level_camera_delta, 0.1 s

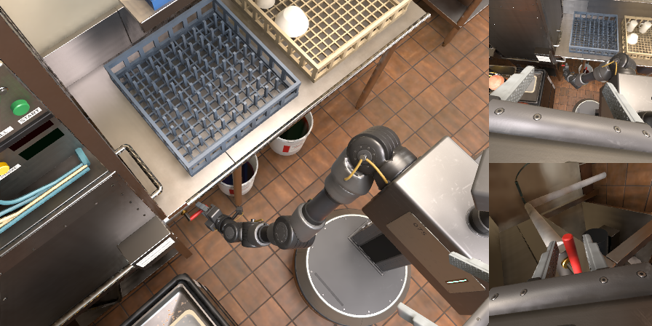R -164 1627 371, -67 52 53, 34 85 -41, 40. L 273 638 32, -54 66 51, 78 17 61, 110. Camera 2305, 0 95 33, 100 0 0

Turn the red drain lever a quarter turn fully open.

R495504503500497502500 L501500499
